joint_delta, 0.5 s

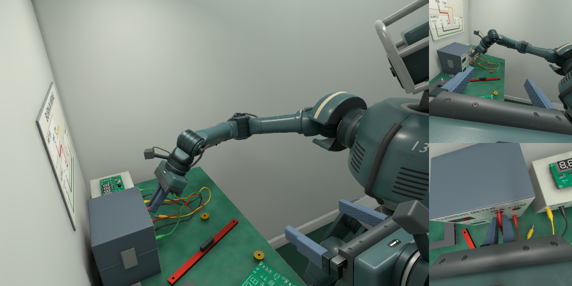R joints 68 50 -62 92 -124 71 35, 622 -284 126, 60 4 -80, 6 -100 0, 10. L joints 40 37 -13 117 -70 72 -29, 407 87 300, 6 -98 -21, -100 -7 3, 110. Torso joints 381. Base. Camera 681 299 586, -36 -83 -43, -91 40 -2

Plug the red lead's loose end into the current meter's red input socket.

R508480500468495490488490 L500499499496500501497500 B500500500
